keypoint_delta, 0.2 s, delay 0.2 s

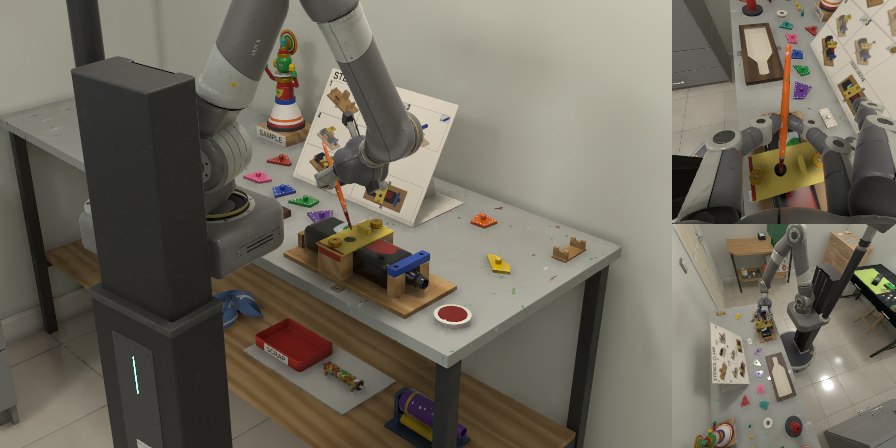R -3 763 1733, -38 62 69, 88 0 48, 4, tips 0 -15 175, 30 98 175, 0 13 177, -30 103 173. Base. Camera 950, 0 45 89, 100 1 0

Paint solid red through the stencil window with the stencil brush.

R497516503501499501493499497t500523488i500500500m500462478r500505496 B500500500
